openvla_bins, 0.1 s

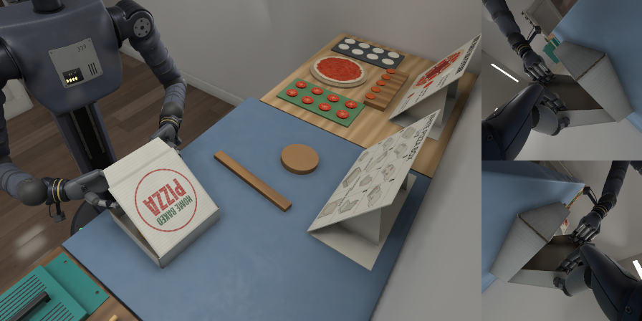R -311 105 847, 85 36 -38, 52 -54 66, 6, tips 15 33 124, 21 54 124, 4 56 124, -12 51 121, -27 54 109. L -189 10 943, 61 56 -57, 79 -48 38, 7, tips 14 -33 125, 21 -54 124, 4 -57 124, -13 -52 121, -26 -55 109. Base. Camera 821, 3 -69 -72

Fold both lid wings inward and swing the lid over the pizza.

128 128 128 128 128 128 0 128 132 126 128 126 128 128 128 128 128 128 128 128 128 128 128 128 129 128 128 128 0 128 128 128 128 128 128 128 127 128 128 127 128 128 127 128 128 128 128
